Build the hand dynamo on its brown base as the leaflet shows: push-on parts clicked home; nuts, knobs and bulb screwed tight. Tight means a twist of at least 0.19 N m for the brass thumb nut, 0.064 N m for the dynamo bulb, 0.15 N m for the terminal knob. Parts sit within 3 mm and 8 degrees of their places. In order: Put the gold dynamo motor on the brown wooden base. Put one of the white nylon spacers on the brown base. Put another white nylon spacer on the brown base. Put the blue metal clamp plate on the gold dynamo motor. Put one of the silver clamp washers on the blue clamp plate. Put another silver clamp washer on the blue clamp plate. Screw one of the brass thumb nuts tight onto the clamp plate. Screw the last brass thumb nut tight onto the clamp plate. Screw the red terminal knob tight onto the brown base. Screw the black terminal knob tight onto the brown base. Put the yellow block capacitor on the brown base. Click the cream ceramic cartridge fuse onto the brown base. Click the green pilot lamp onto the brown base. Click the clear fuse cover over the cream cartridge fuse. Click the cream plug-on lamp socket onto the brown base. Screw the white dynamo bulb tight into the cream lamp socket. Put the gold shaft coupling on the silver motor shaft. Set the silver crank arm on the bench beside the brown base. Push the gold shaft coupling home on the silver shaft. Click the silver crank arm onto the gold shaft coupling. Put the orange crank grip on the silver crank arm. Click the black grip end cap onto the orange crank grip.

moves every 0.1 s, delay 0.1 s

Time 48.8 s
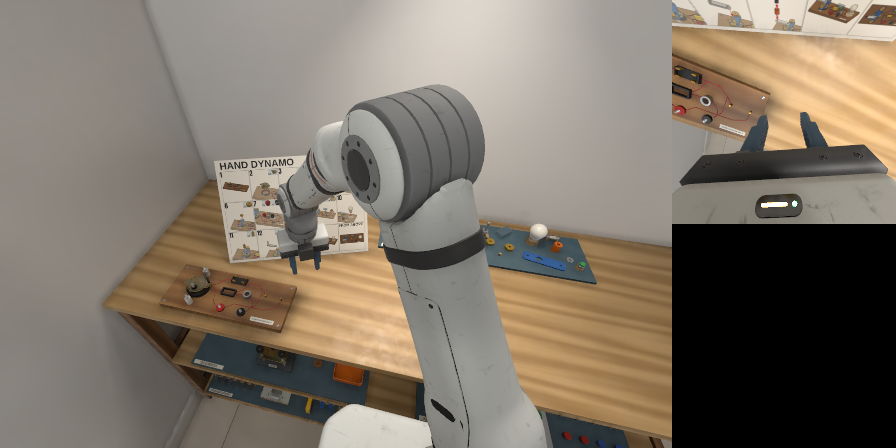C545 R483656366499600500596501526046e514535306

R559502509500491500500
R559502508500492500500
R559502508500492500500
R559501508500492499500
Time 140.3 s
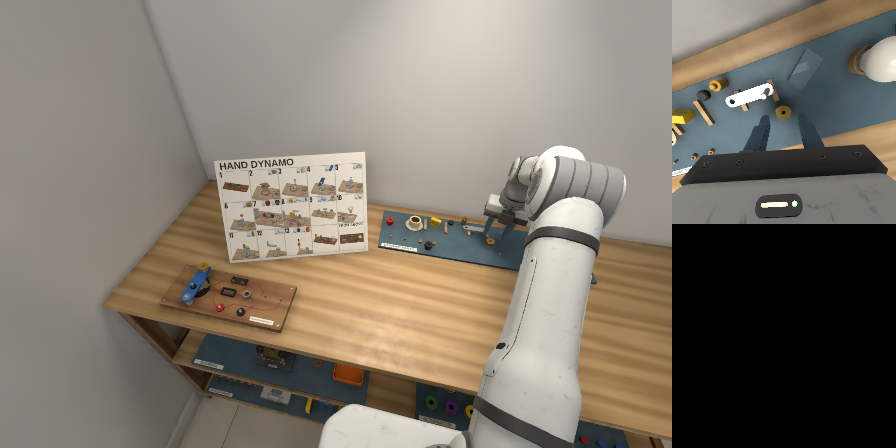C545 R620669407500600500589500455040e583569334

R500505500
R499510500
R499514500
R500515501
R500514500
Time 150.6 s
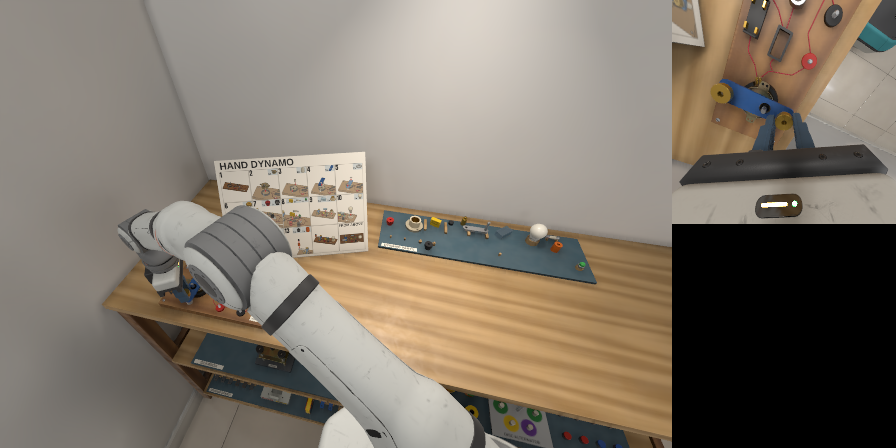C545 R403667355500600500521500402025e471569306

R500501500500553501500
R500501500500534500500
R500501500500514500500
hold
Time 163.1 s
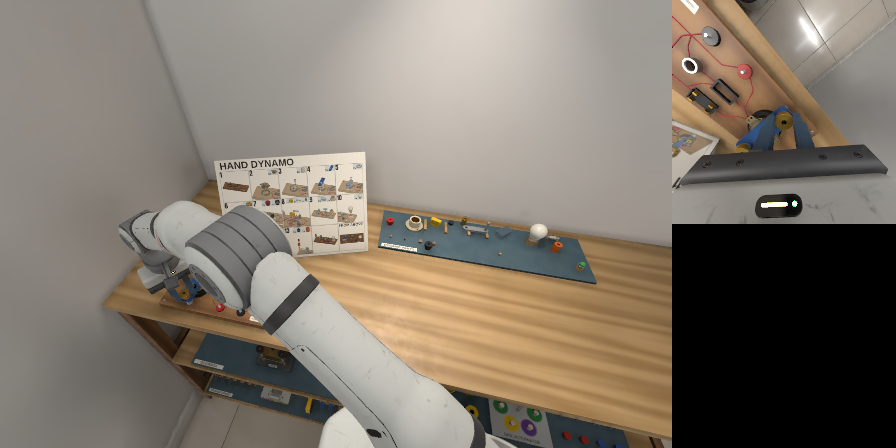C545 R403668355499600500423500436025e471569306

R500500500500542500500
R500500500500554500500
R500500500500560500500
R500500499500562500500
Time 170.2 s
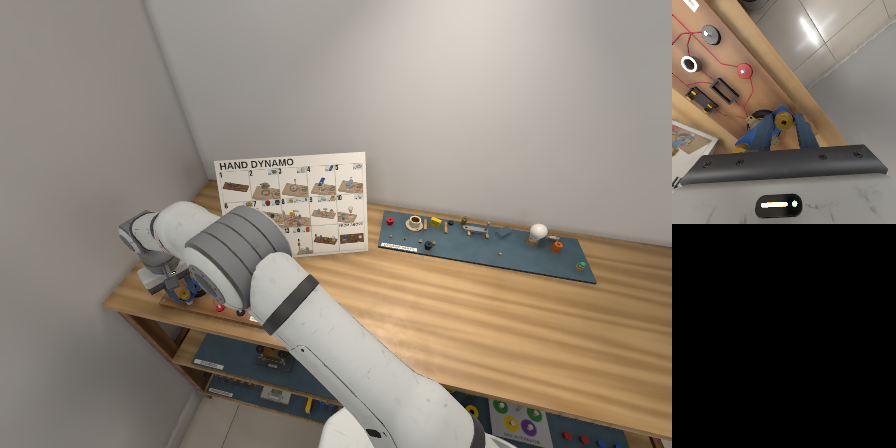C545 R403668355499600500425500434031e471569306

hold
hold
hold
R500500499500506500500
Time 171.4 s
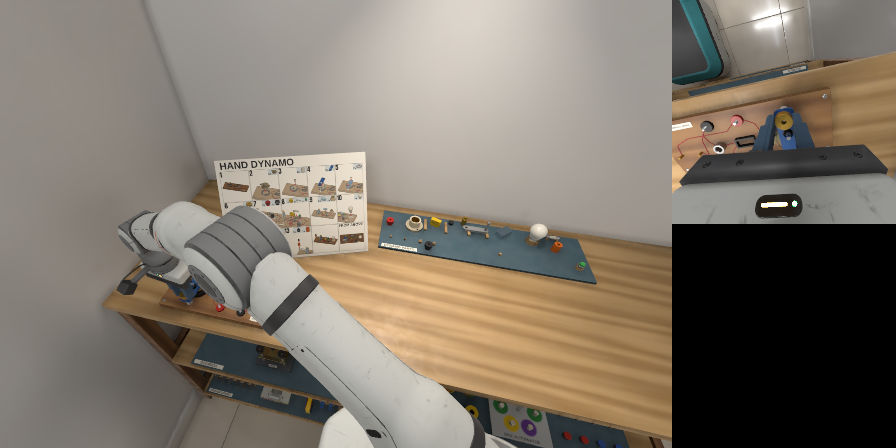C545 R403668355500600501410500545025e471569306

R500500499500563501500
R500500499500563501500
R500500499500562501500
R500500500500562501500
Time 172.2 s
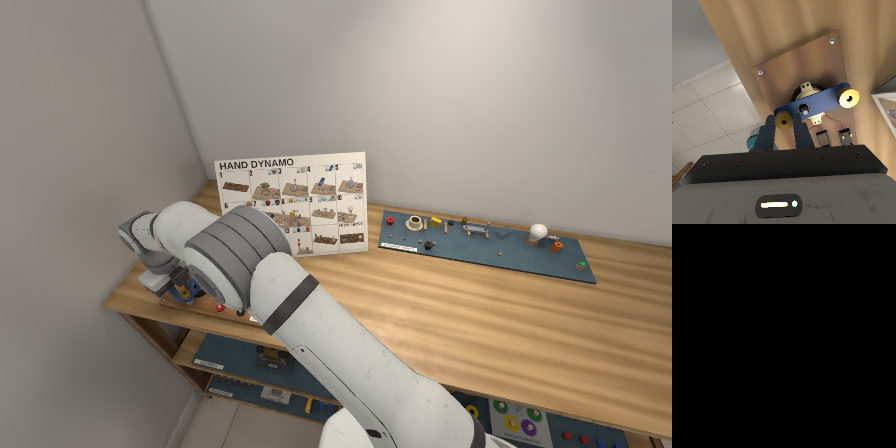C545 R403668355500600501559500581025e471569306

R500500500500562501500
R500500500500563501500
R500500500500563501500
R500500500499562501500
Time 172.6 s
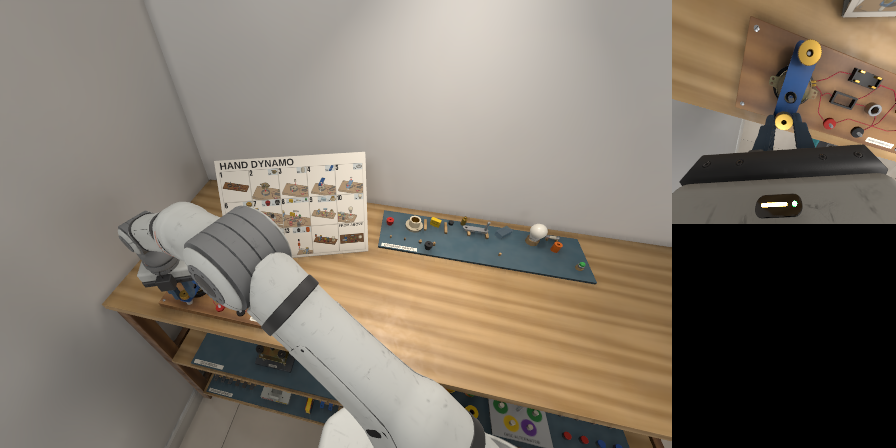C545 R403668355500600501600500506025e471569306

R500500500500562501500
R500500500500562501500
R500500500500563501500
R500500500500563501500
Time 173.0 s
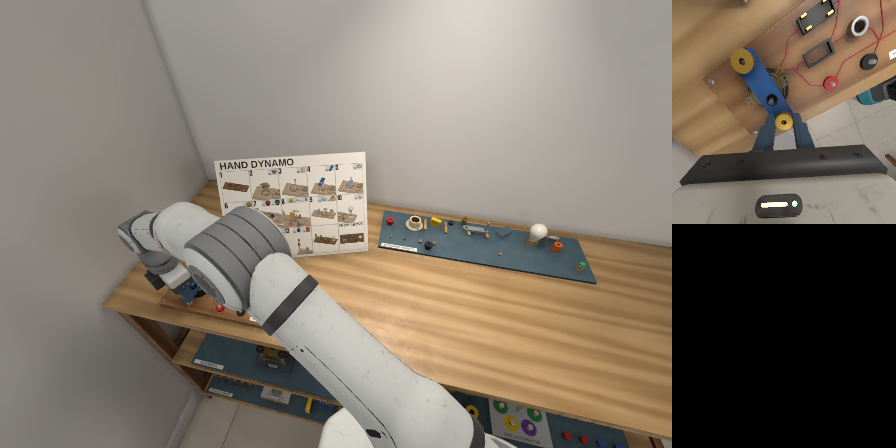C545 R403668355500600500570500428025e471570306

R500500500500562501500
R500500500500561501500
R500500500500559500500
R500500500500545500500
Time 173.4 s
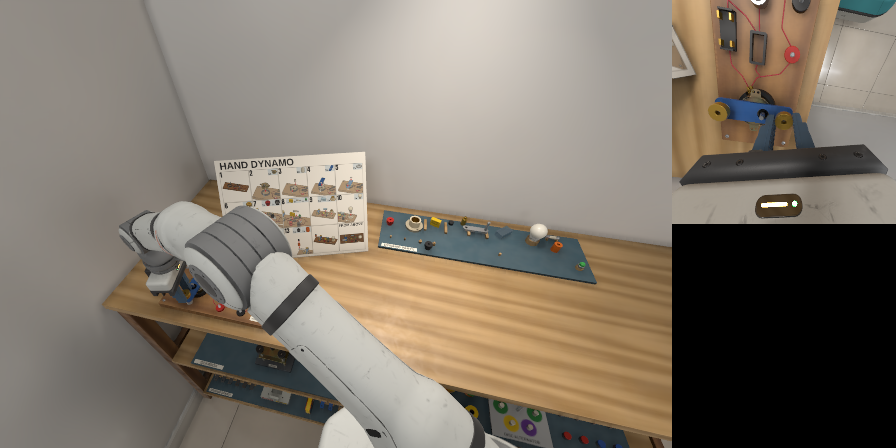C545 R403668355499600500491500400025e471570306

R500500500500523500500
R500500500500507500500
hold
hold
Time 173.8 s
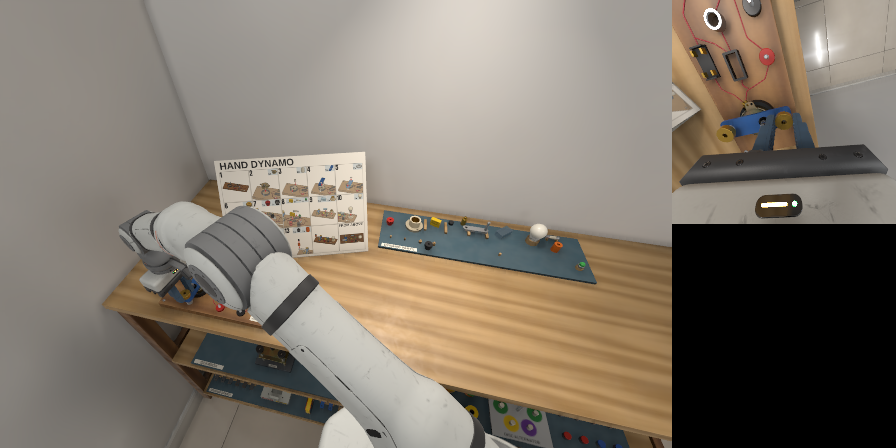C545 R403668355499600500461500408025e471570306

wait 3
R500501500
hold
hold
R500501500500500500510
R500501500500500500507
hold
hold
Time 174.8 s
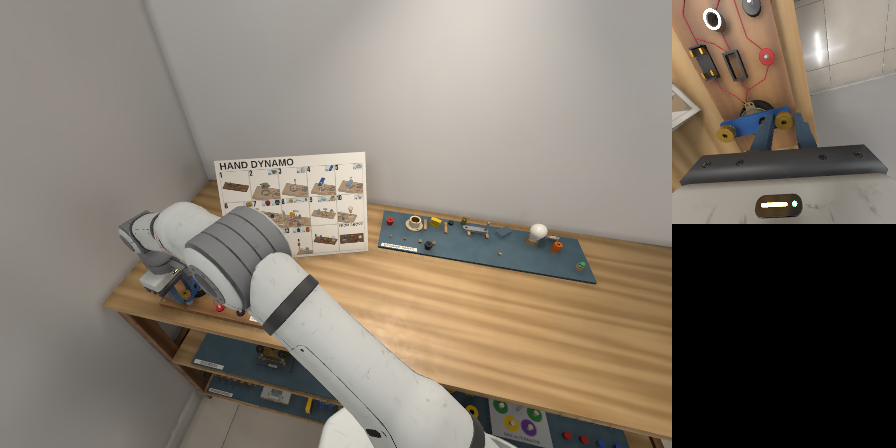C545 R403668355500600500461500408033e471570306

R501499499500494500500
R500500499500483500500
R500500500500468500500
R500500500500455500500
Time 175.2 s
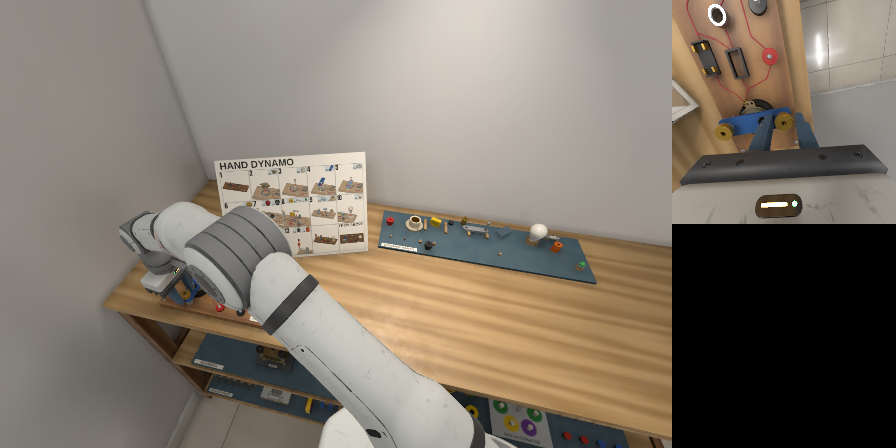C545 R403668355499600500470500405032e471569306

R500499500500446500500
R500499500501443500500
R500500500501442500500
R500500500500442500500
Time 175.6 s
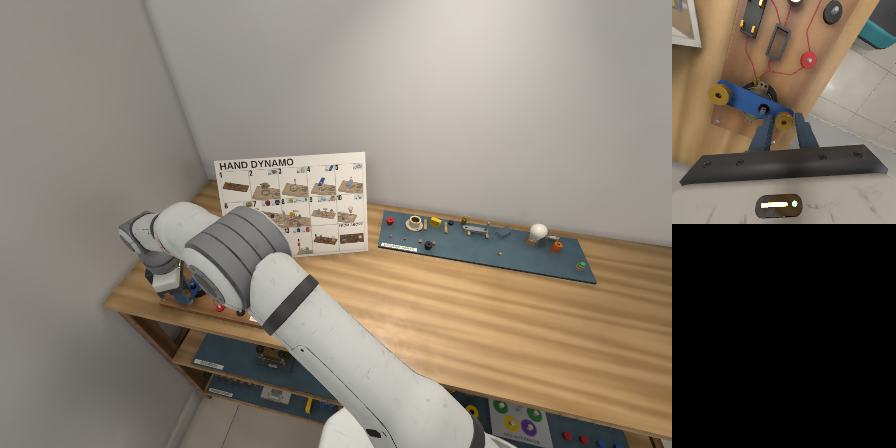C545 R403668355499600501539501408032e471569306

R501500500500442499500
R501500500500442499500
R500500500500442500500
R500500500500442500500
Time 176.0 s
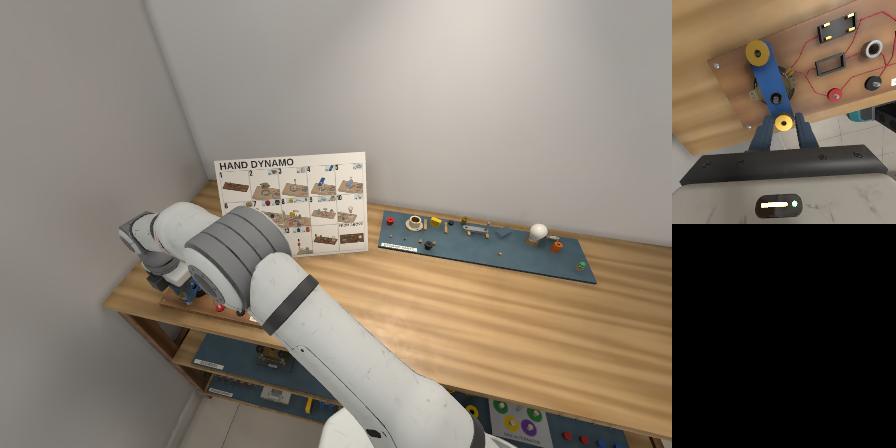C545 R403668355500600501593501464032e471569306

R500500500500443500500
R500500499500443500500
R500500500500444500500
R500500500501445500500
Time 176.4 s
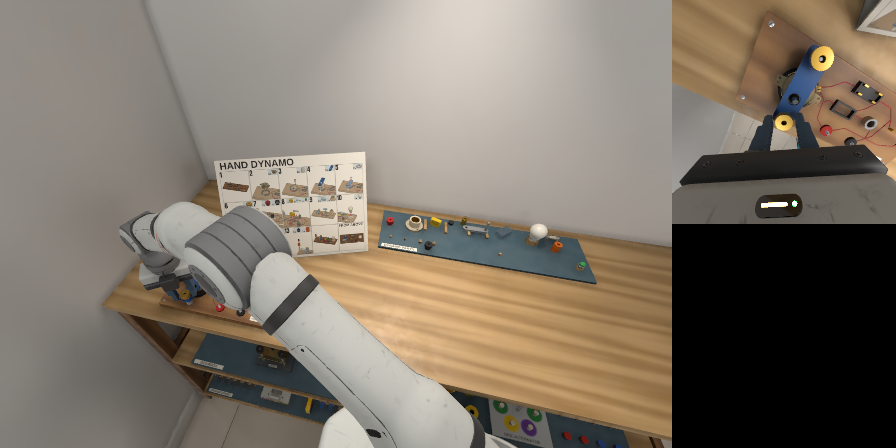C545 R403668355499600500590501543032e471569306

R500499500501458500500
R500499500500478499500
hold
hold
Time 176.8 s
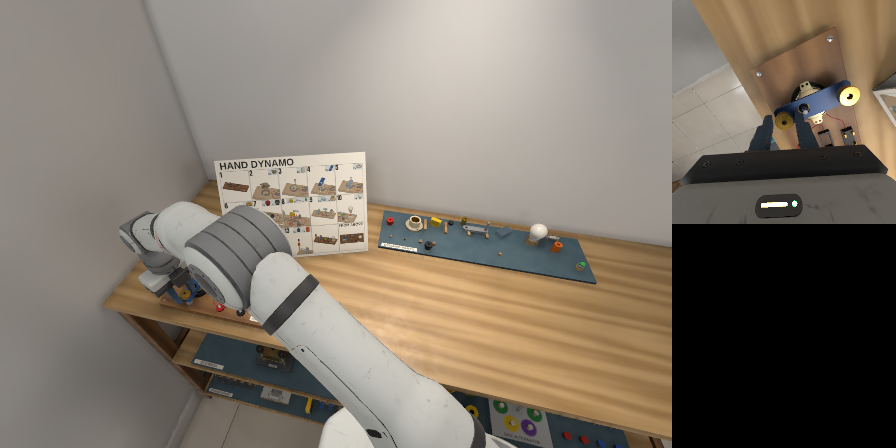C545 R403668355499600501553500585032e471569306

hold
R500499499500500501469
hold
R500500500500500500500
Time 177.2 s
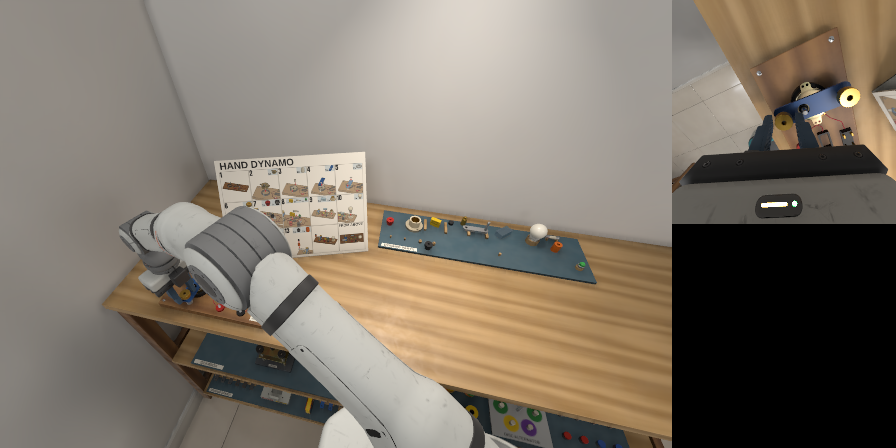C545 R403668355499600500552500585032e471570306

hold
R500500500500502500500
R500500500500511500500
R500500500500523500500
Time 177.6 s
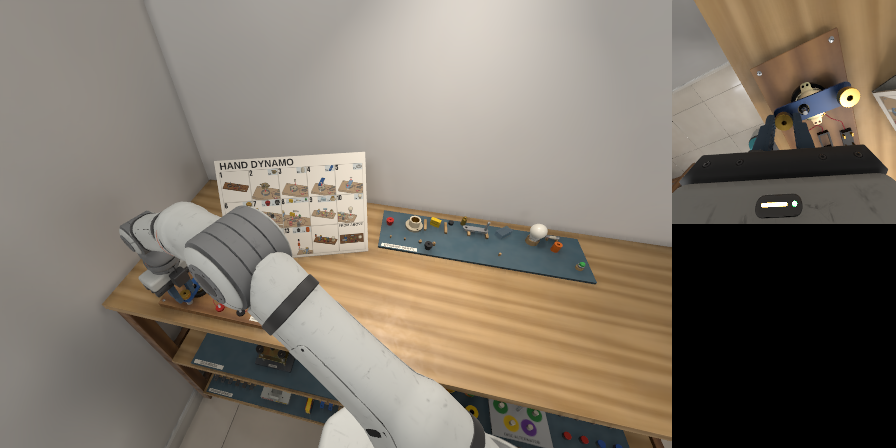C545 R403668355499600500553500585025e471569306

R500500500500537500500
R500500500500548500500
R500500500500554500500
R500500500500556500500
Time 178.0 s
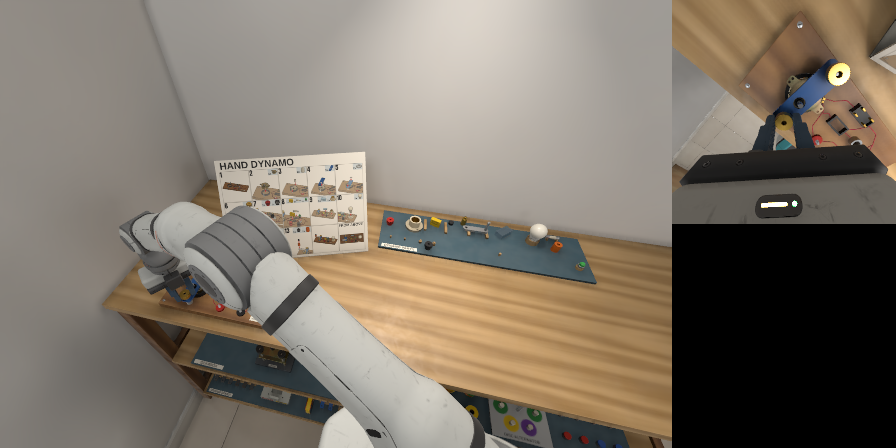C545 R403668355499600501585500552025e471569306

R500500500500556500500
R500500500500556500500
R500500500500556501500
R500500500500556501500
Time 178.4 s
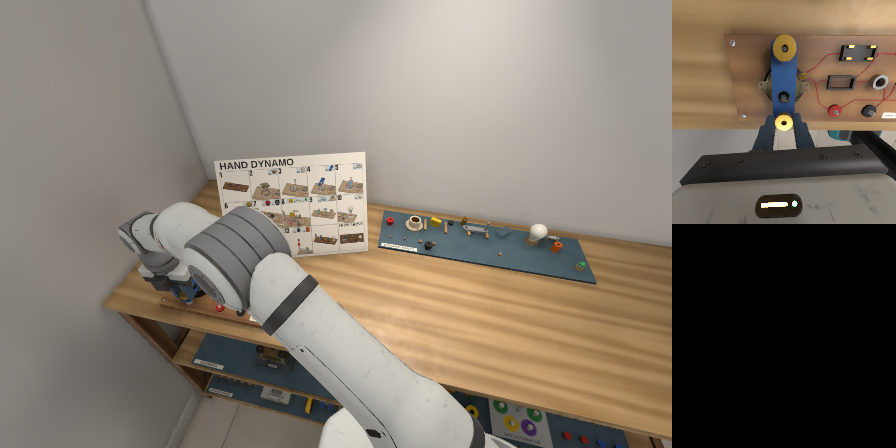C545 R403668355500600501597500477025e471570306

R500500500500556501500
R500500500500557501500
R500500500500555501500
R500500500500550500500
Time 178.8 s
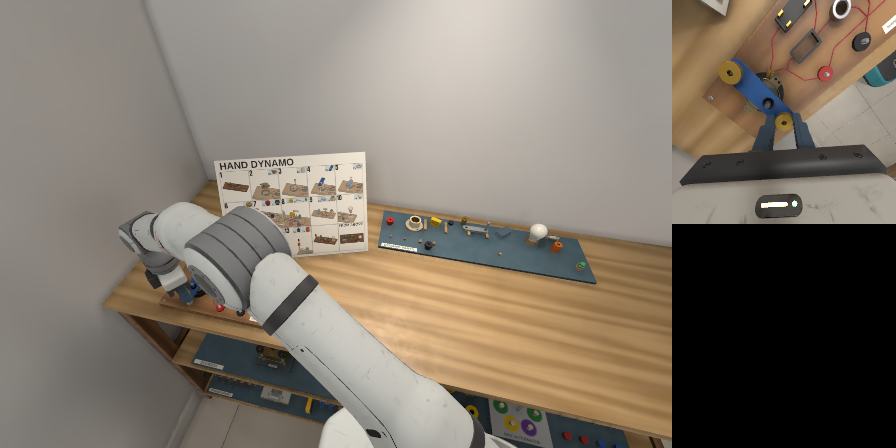C545 R403668355500600501554501416025e471570306

R500500500500534500500
R500500500500517500500
R500500500500508500500
R500500500500505500500
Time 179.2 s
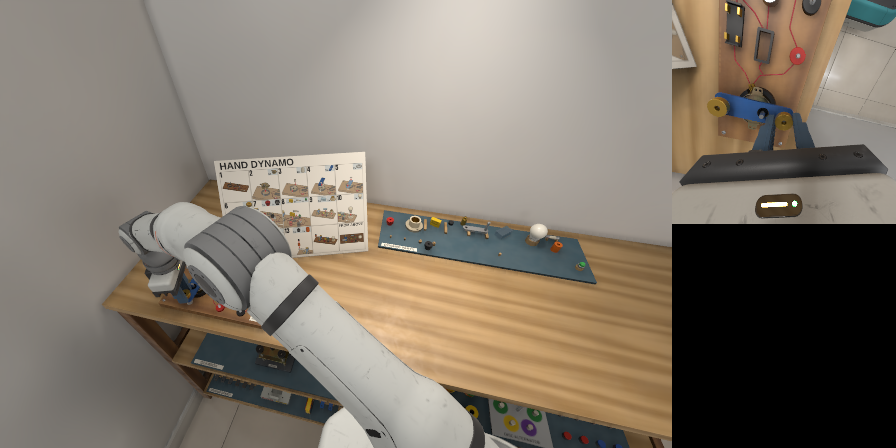C545 R403668355500600501509501400025e471570306

hold
hold
R500500500500502500510
R500500500500502500509
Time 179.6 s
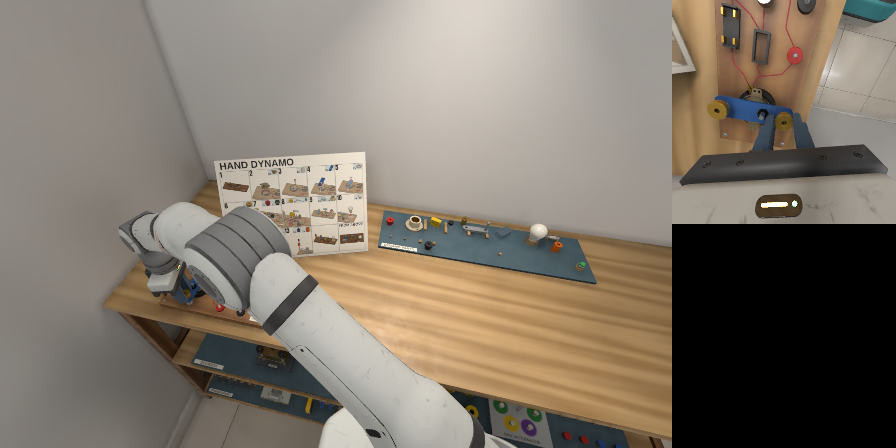C545 R403668355500600500506501400025e471570306

hold
hold
R500498500
R500491500
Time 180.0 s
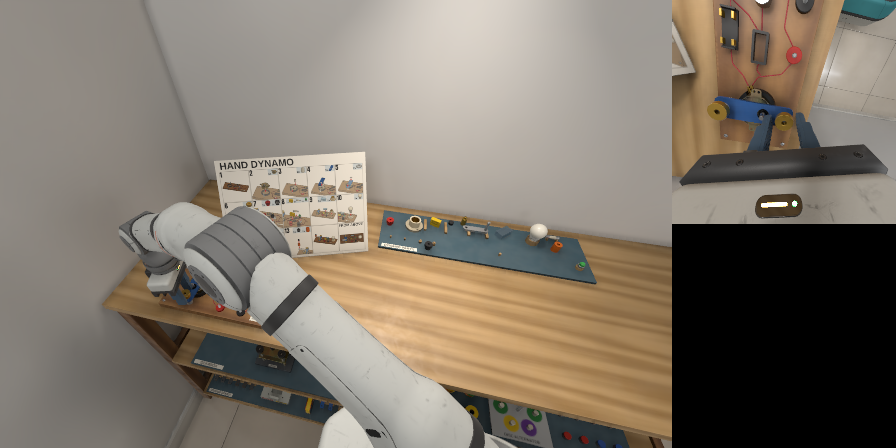C545 R403669355500600500504500400034e471570306

R502481500
R511471503500497501500
R524466507500494500500
R538470513500491500500
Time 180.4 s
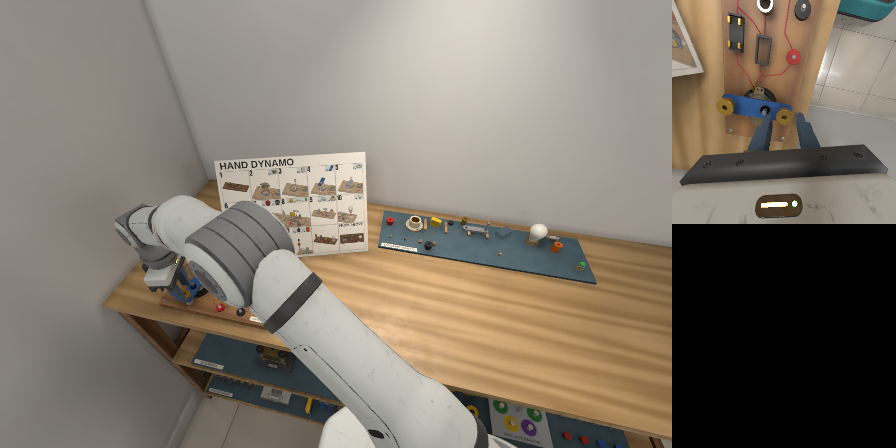C545 R405662356499600501505501400034e473565306

R548479515500488500500
R553487517500487500500
R555491517500486500500
R555494518500486499500
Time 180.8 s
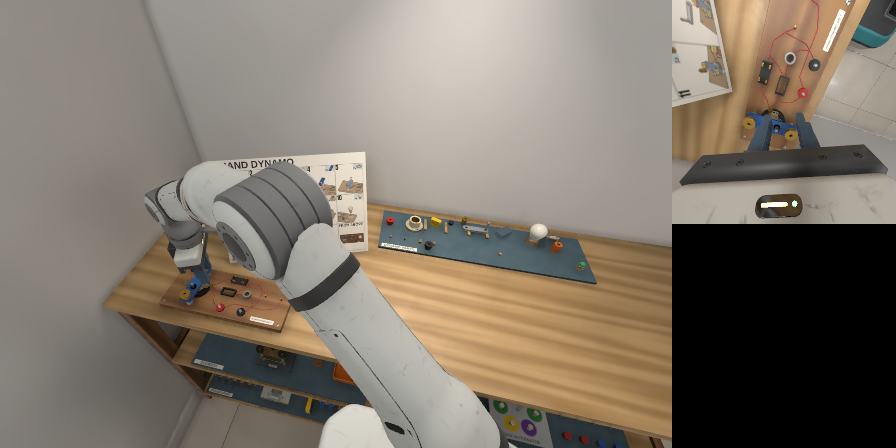C545 R422653361499600501520501402034e485553306

R555496518500486499500
R554496518500486499500
R555496518500486499500
R555497518500486500500
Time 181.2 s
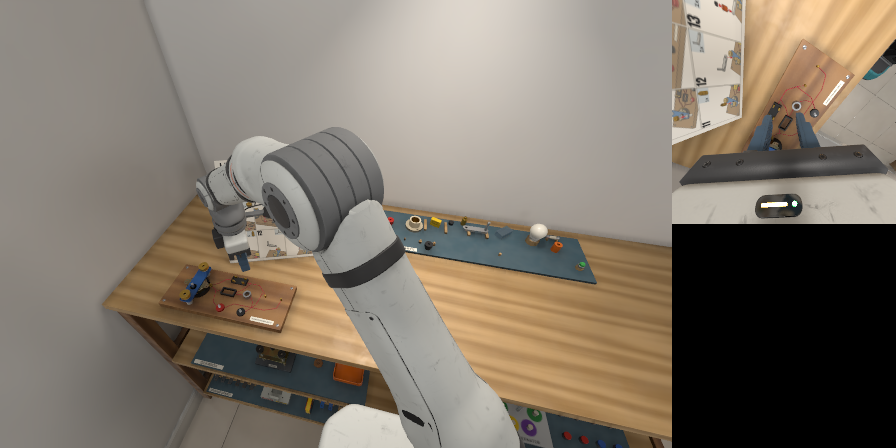C545 R444651369499600501539501408034e497545308

R555498518500486500500
R555498519500486500500
R554499519500486499500
R554499520500486499500
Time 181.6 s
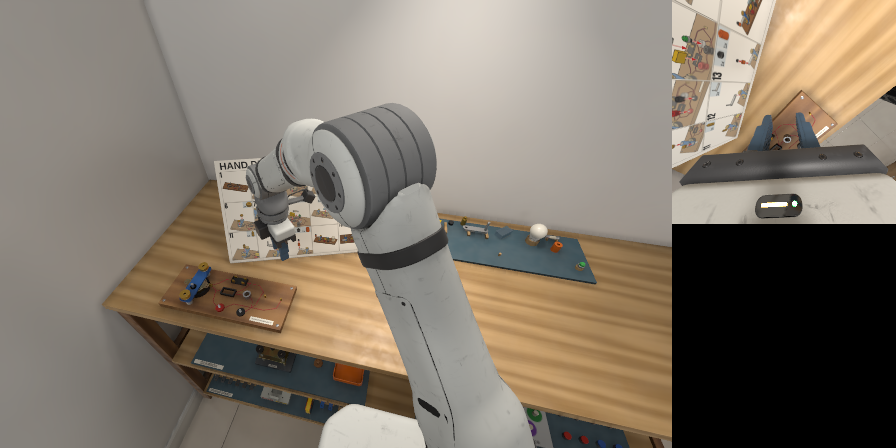C545 R467650376499600501557501418034e508540310

R554499520500486499500
R554500520500486500500
R554500521500485500500
R553501522500485500500
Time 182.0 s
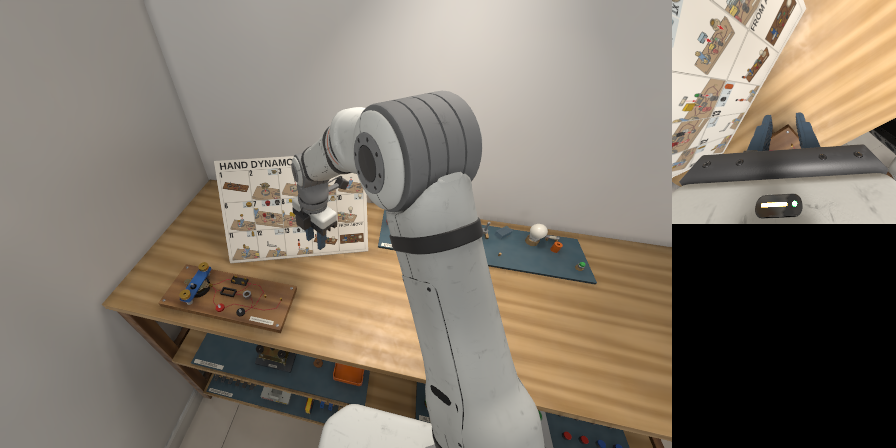C545 R489650384499600500572501430034e518539314

R552501524501485500500
R552503525501485500500
R551504527500484499500
R549506530500484499500
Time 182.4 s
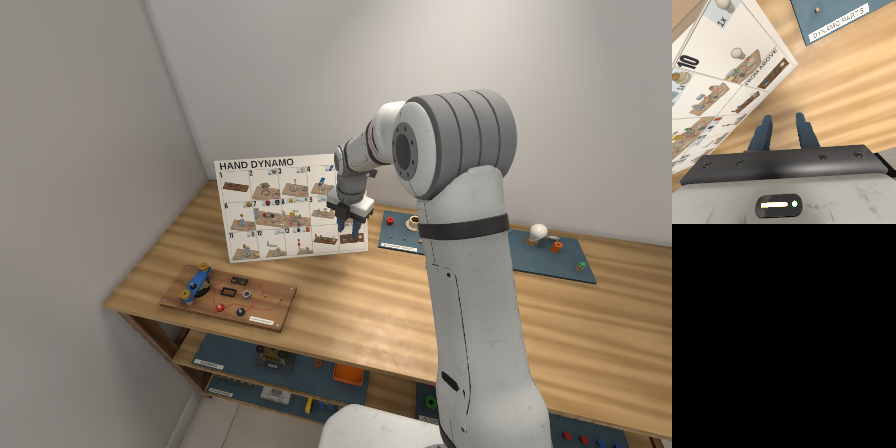C545 R510650393498600501585502447034e528540318

R546507532500484500500
R543509536501483500500
R540512539501483499500
R534516543501483499500
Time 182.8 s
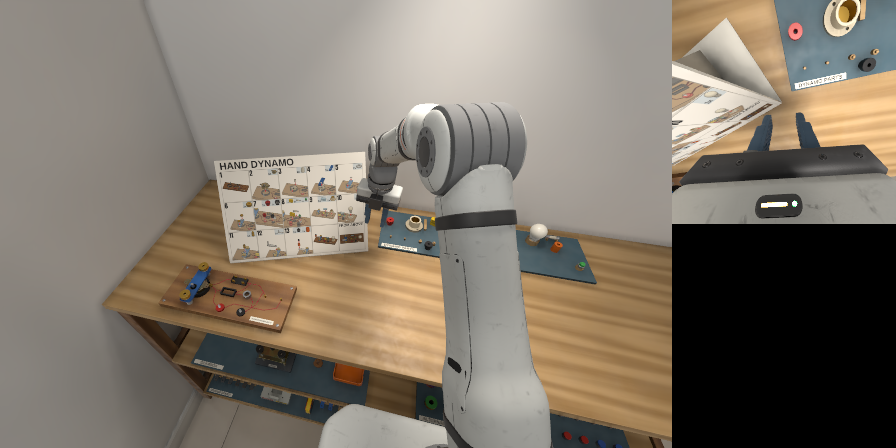C545 R529653406498600500595502468034e537547327

R529520544500483499500
R523523541500484499500
R518525536500487499500
R510523524501492499500
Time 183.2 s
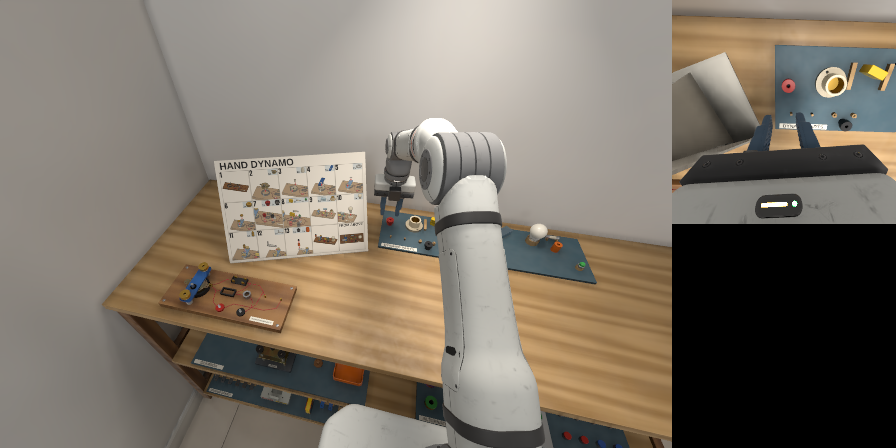C545 R542661424499600500600501491034e543563340

R505519512501496500500
R501510504
hold
hold
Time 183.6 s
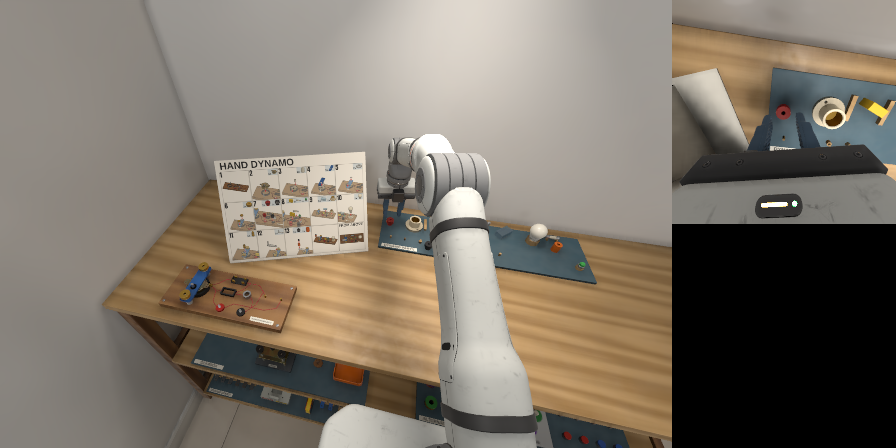C545 R545668430500600500600500499034e544573345

hold
R500500500
hold
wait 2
R500504499500500500506
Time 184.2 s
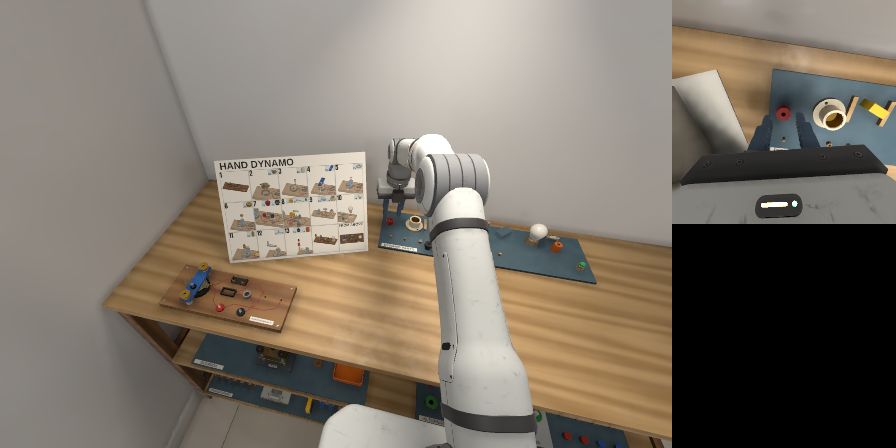C545 R545668431500600500600500499034e544574345

R499509499
R499515499
R499516500
R500514499
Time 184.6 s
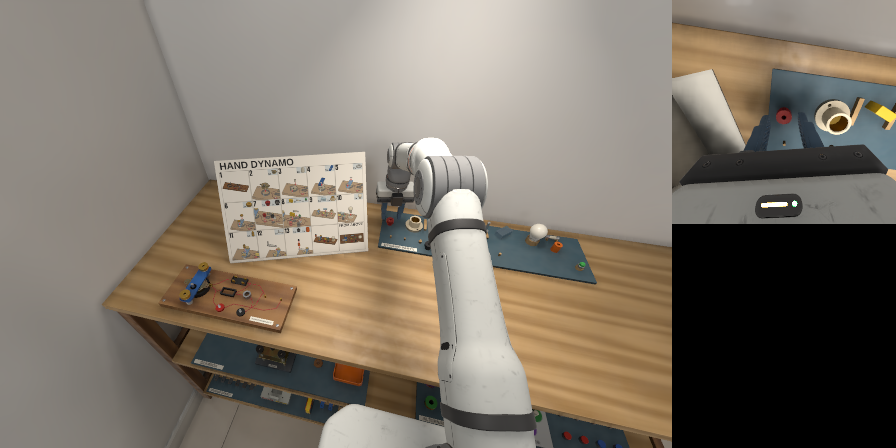C545 R544673430500600500600500499040e544575346

R500510500
R500506499
hold
R500500500
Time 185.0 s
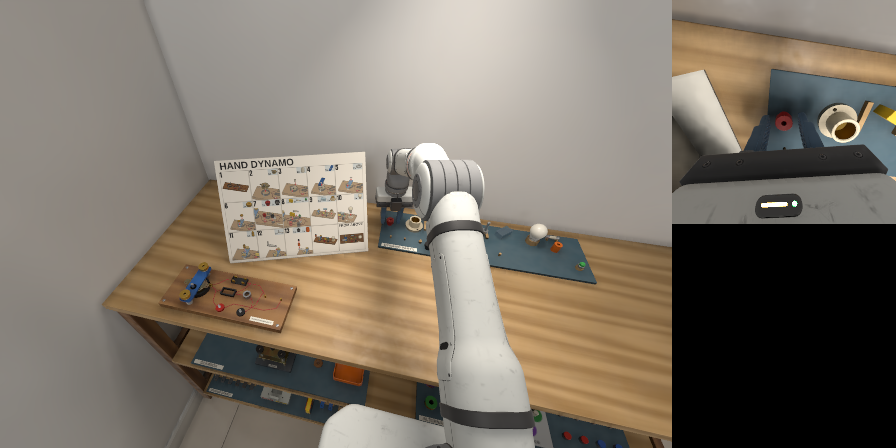C545 R544677430500600500600500499040e544577347

hold
hold
R500500500500500500461
hold
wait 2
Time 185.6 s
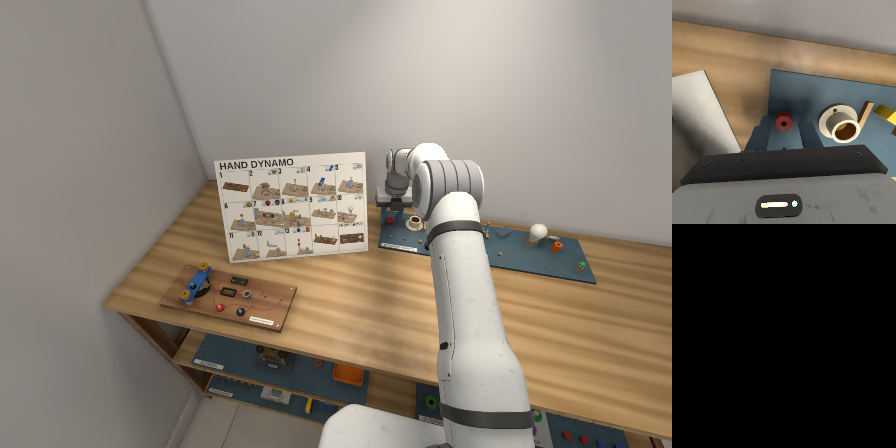C545 R544677430500600500600500499034e544578347

hold
hold
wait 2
R500495499500499500500
R500487498500498500500
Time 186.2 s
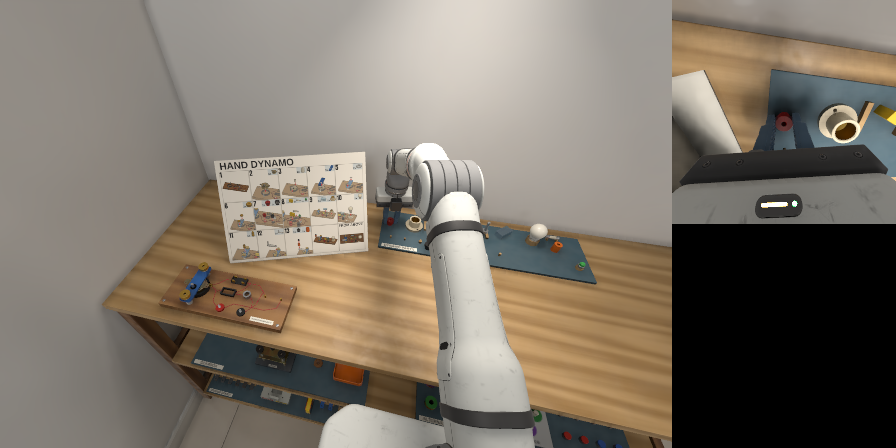C545 R544677430500600500600500499023e544578347

R498479493500493500500
R495476486500486500500
R491476479500477501500
R489480473500471501500
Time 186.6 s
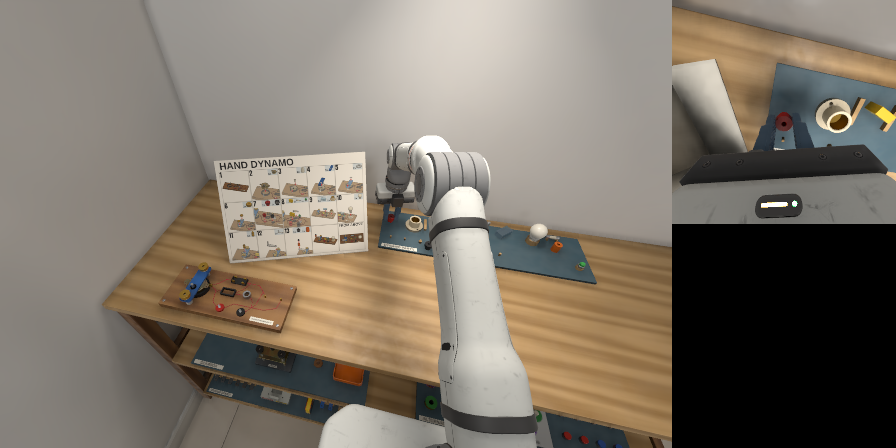C545 R544670428500600500600500509023e543571344

R486484470500468501500
R483488470500467500500
R479490471500466500500
R477492471500466500500
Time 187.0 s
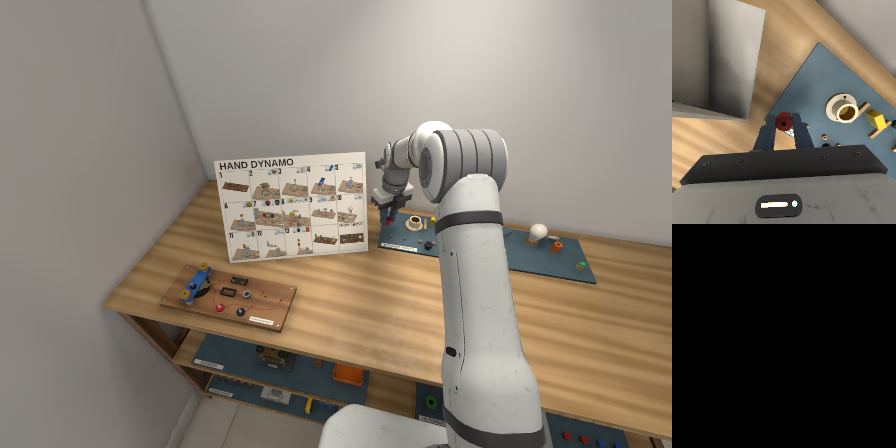C545 R538663417498600501587501550023e541558336

R474493472501466500500
R470495473501467500500
R467496473500467500500
R465496474500467500500
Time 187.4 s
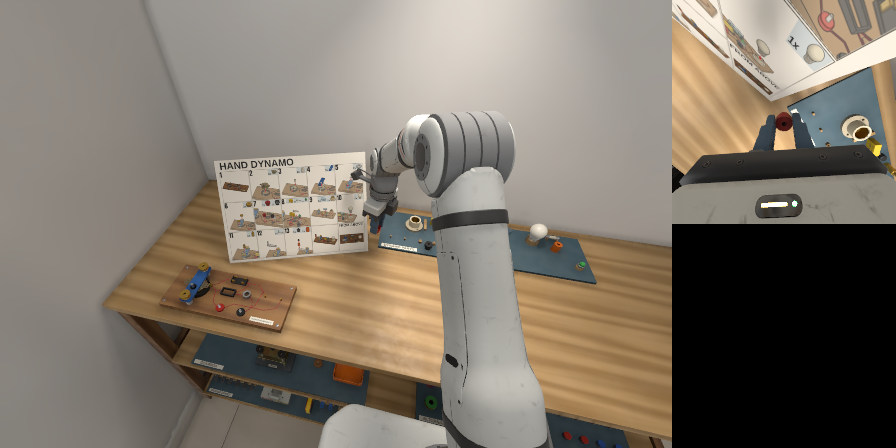C545 R528661405499600501554500584023e536549329

R462496475500466500500
R459497475500466500500
R458498475500466499500
R457498475500467499500
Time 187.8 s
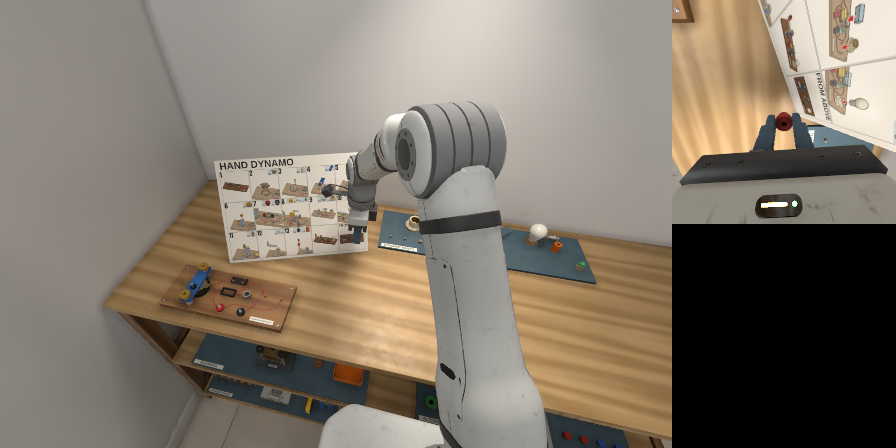C545 R512659395499600501510500600023e528544323

R456499476500467500500
R455499476500467500500
R455499476500467500500
R454499476500467500500
